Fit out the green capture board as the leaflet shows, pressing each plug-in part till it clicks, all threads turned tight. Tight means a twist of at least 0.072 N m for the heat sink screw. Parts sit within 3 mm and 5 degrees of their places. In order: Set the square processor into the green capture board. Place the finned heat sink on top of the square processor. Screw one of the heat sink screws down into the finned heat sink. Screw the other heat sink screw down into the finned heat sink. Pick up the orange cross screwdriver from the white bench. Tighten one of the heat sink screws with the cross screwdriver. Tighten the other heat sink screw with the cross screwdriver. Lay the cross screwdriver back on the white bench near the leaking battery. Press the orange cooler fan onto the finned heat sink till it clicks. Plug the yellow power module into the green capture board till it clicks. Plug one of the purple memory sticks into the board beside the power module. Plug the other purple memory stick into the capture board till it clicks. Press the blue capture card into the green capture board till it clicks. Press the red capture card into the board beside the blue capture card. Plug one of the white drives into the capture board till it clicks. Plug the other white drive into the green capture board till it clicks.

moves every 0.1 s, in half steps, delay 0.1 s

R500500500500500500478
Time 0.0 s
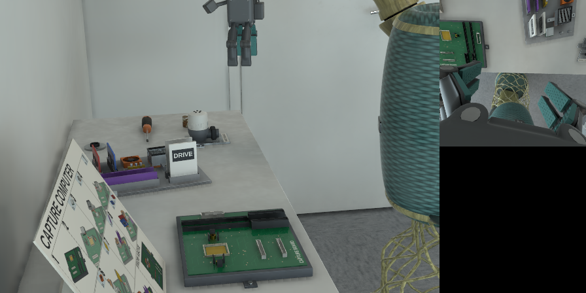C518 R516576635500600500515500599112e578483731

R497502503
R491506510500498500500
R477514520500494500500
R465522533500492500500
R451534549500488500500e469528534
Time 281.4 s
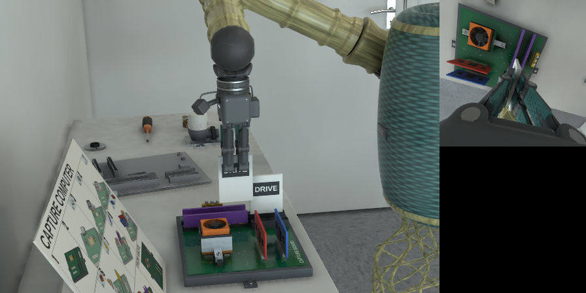C518 R512616575500600500486500599006e508535693

R568526495e505494484
R550528498500502500500e501502485
R527524499
R509520501
R503510501
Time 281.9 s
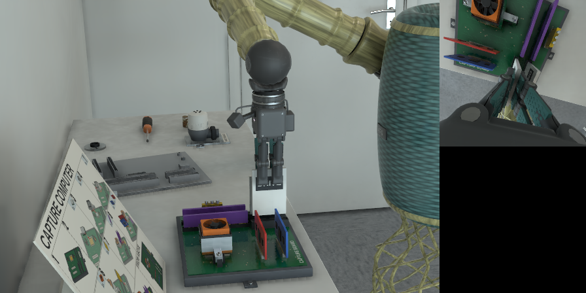C518 R526623574500600500488500599006e509534688

hold
hold
R500500500
hold
hold
R500500500
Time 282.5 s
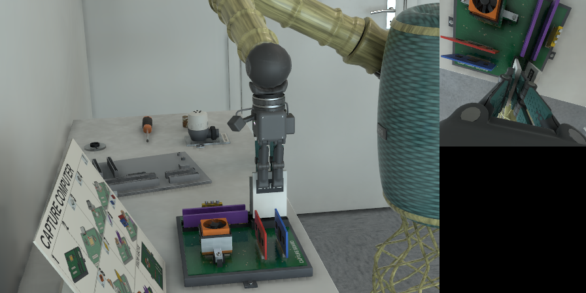C518 R526624574500600500488500599006e509534688

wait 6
R501502502
R501504502
R500506500
R500508500
R500510500
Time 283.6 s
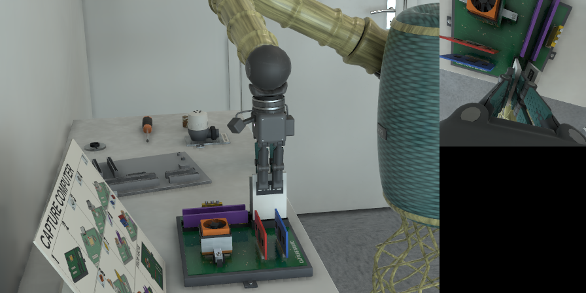C518 R526625574500600500488500599006e509534688

R502510499
R500512500500500500500
R500512500
R500512500e494512500
R500512500
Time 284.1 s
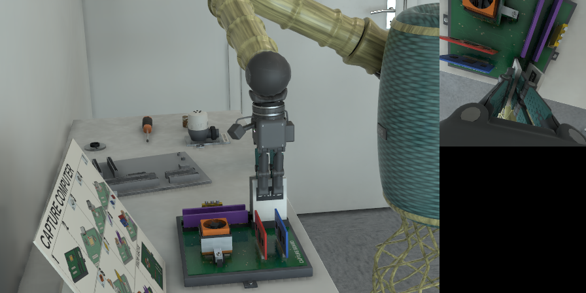C518 R526628574501600499488501599006e508535687

R500512500
R502516499
R503520501
R503526501
R503530501
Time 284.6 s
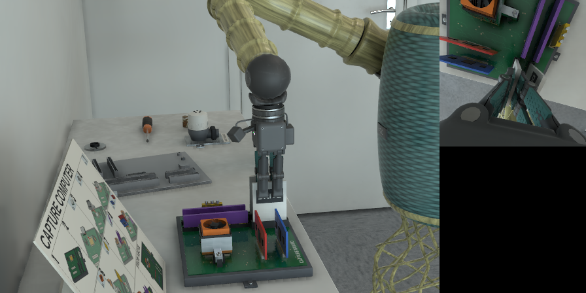C518 R526629574501600499488501599006e508537687

R503534501
hold
hold
R503522501e494514496
R503510501e496510499
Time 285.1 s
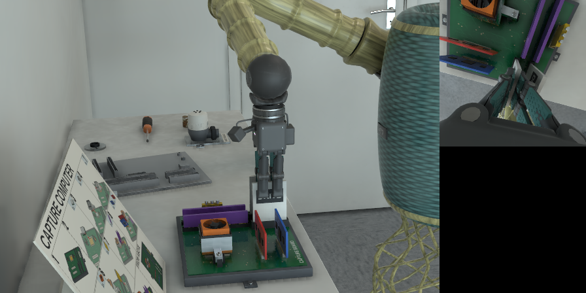C518 R526629574500600499488501599006e508536687

R503502501
R503498501
R503496501
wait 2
R503498501
R503500501501500497510
